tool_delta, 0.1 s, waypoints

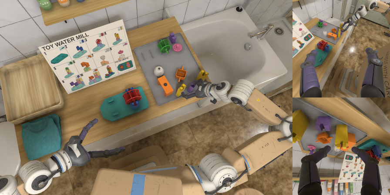R 211 898 354, -43 82 38, -67 0 -75, 56, tips 0 -36 146, 0 36 146. L -136 665 89, 67 52 53, 70 -21 -68, 126, tips 0 75 146, 0 -74 147. Base. Camera 1880, 0 95 32, 100 0 0

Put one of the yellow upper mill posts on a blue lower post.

R499501499500500500499t500500500i500500500 L500500500500500500500 B501500500
